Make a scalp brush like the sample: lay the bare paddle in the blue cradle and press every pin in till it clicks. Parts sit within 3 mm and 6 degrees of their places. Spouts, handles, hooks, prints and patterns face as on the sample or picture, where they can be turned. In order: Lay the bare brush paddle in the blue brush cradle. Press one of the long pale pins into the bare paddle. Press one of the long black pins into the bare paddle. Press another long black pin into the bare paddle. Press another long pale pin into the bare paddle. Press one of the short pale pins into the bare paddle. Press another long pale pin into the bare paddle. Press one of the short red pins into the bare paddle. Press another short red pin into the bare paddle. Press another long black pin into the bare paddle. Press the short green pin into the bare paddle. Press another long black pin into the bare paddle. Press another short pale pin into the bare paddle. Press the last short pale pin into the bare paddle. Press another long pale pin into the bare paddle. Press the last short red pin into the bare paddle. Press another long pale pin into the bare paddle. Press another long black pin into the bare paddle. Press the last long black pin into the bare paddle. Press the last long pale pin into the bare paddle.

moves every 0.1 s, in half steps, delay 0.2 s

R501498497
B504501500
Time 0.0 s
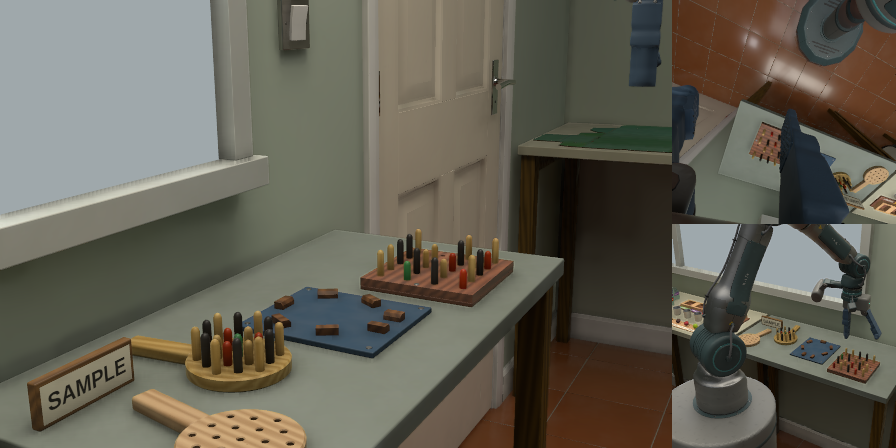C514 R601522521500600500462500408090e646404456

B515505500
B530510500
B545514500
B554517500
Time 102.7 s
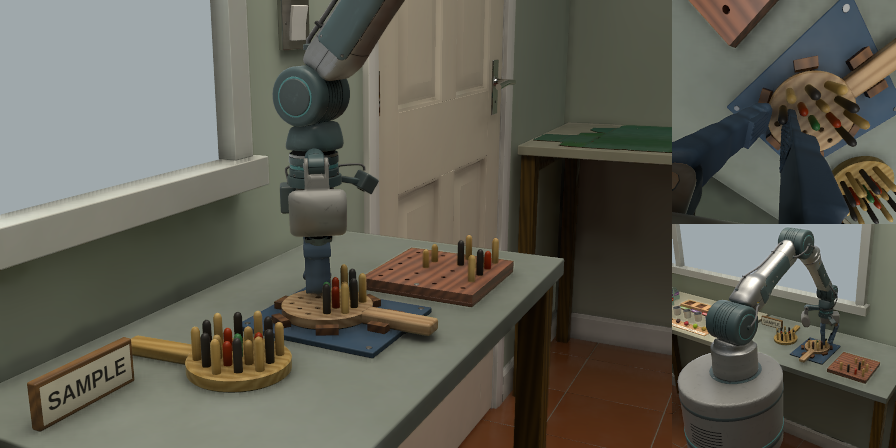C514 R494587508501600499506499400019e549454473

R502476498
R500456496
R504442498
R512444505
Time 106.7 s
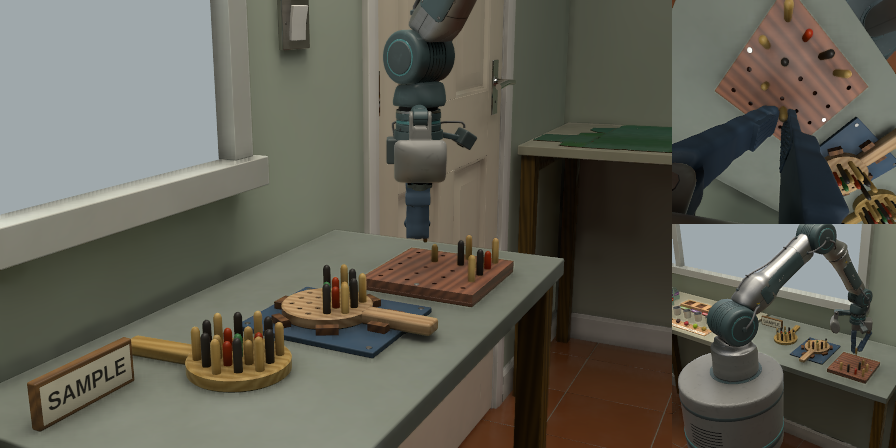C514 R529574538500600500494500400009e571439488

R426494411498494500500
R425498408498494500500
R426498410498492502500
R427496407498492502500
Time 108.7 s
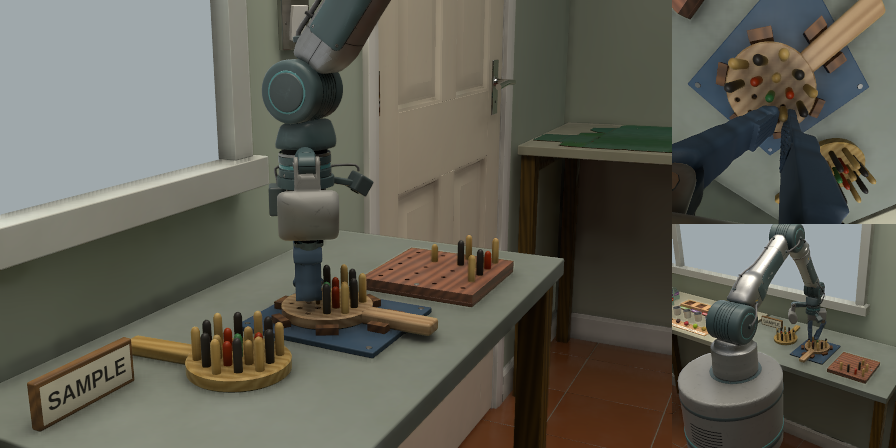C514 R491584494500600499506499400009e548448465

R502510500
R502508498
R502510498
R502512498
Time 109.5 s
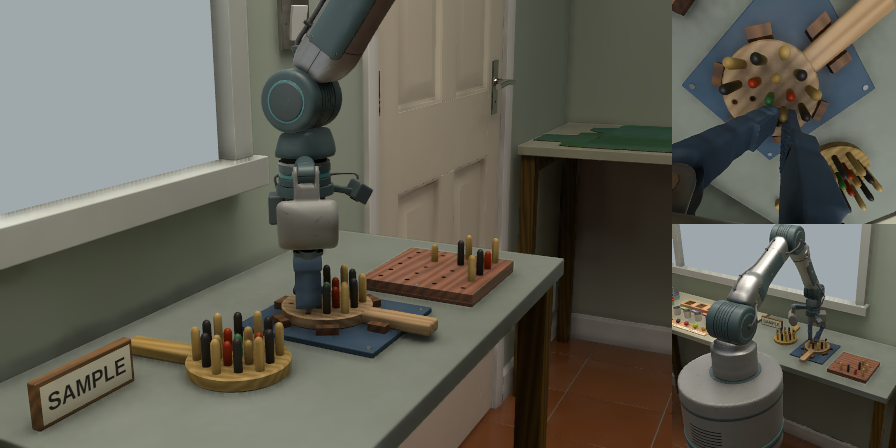C514 R491588494500600499506499400008e546451466

hold
R502504498
R502500498500500500510
R502500498500500500508
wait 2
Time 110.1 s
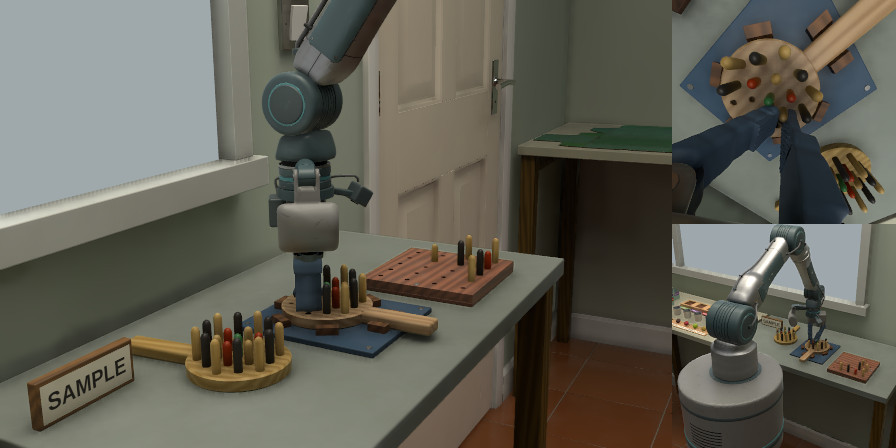C514 R491588494500600499506499400009e547451466

hold
hold
hold
hold
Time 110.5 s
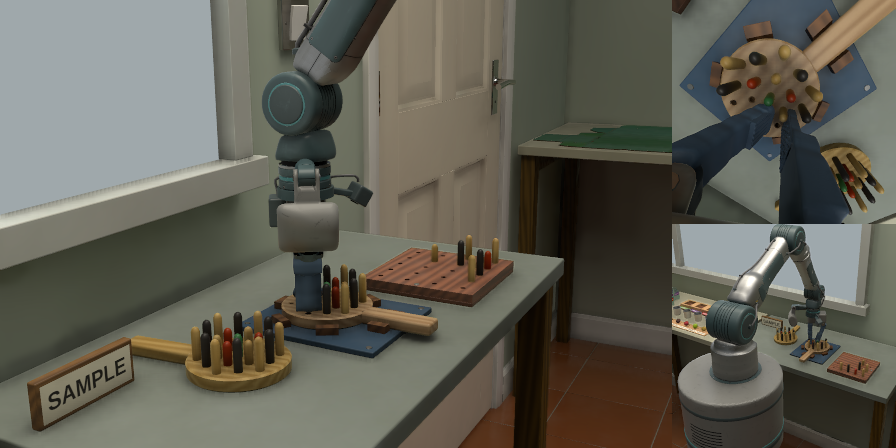C514 R491588494500600499506499400017e547451466

R502496498
R500476496
R500452496
R504436498
R512440507
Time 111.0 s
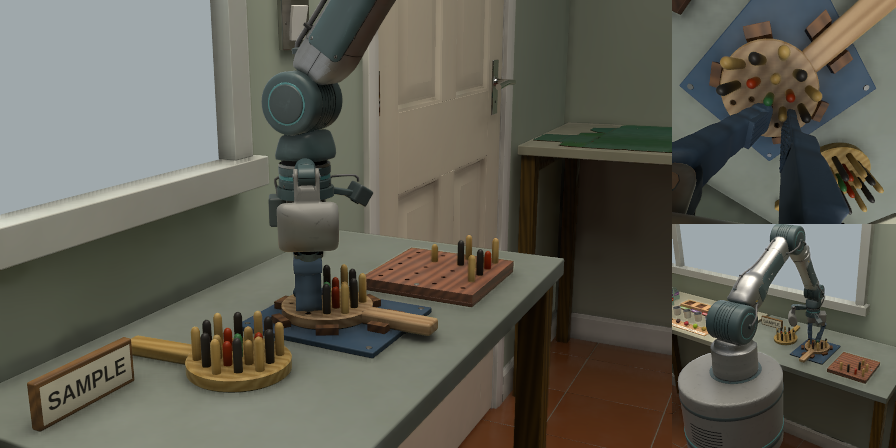C514 R491584493500600499506499400017e548448465

R528460532500504500500
R546478559500506500500
R564494576500508500500
R569496581500508500500
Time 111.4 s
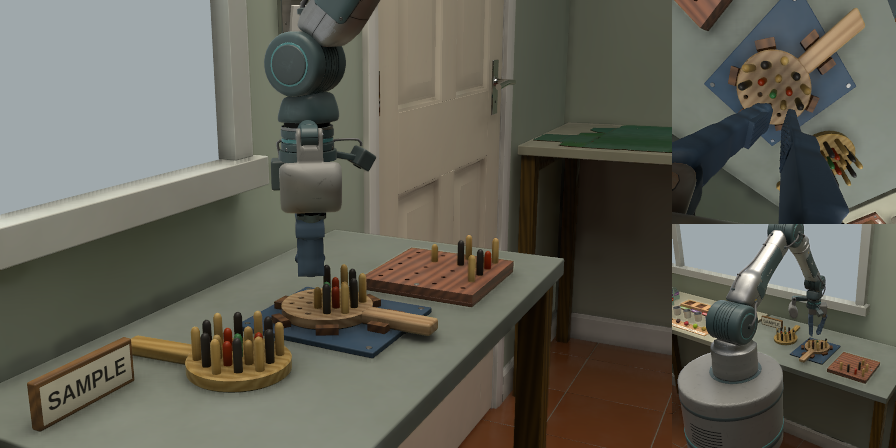C514 R494576497500600499504499400017e553442467

R570498580500510498500
R567498581502510498500
R566498580502510500500
R568498581502508500500
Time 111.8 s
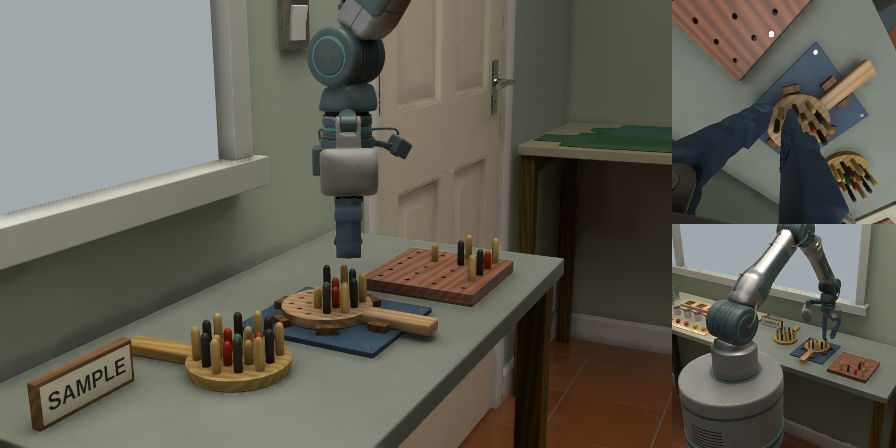C514 R507575513500600498498498400017e560441477

R569496582502508500500
R566498581502508498500
R567502580502510500500
R564506575502508500500
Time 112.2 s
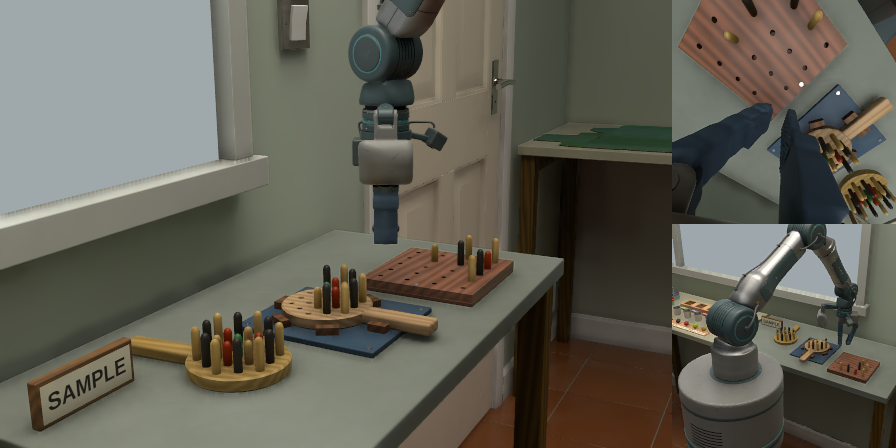C514 R521575530500600499492499400017e568441486

R554512563502508500500
R539514546
R521510524
R509502507
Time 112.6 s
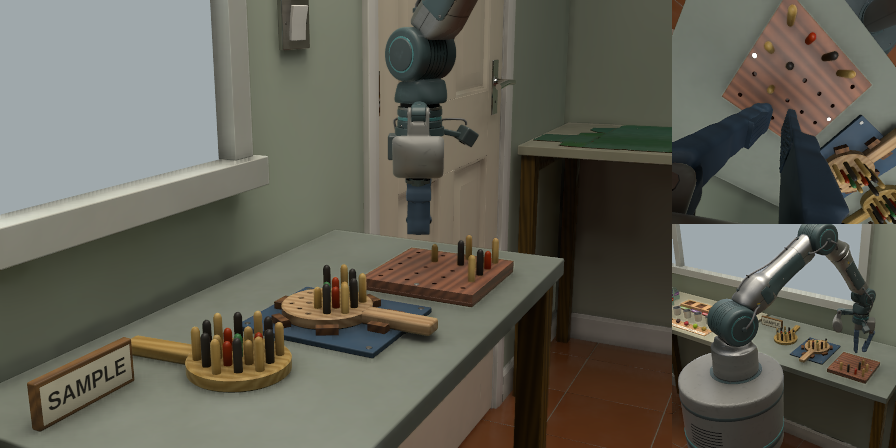C514 R532577544500600499487499401017e574444494

hold
hold
hold
R500516498500502500500
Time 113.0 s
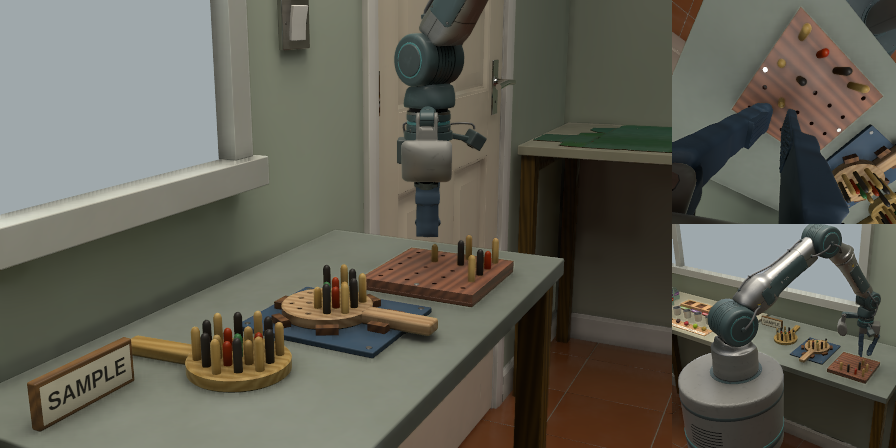C514 R534579547500600500487500401017e574445494

R500536498
R500548498
R500544498502500500500
R502528500
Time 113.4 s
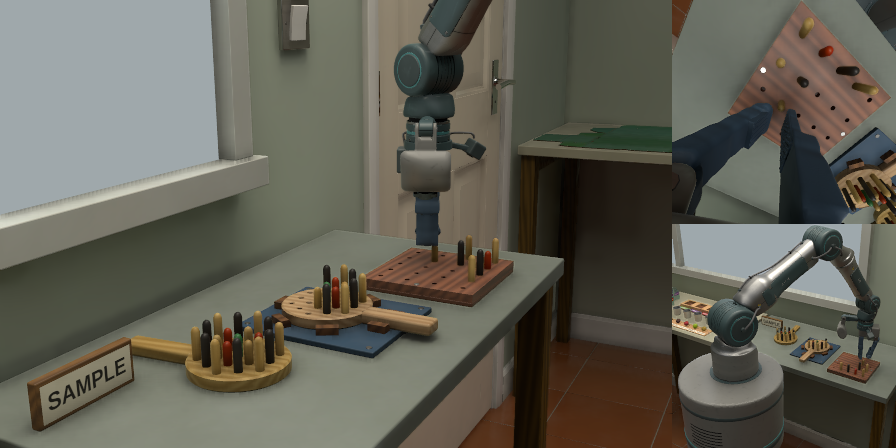C514 R534585547500600499486499401017e573449496

R502512500
R502500502
hold
hold
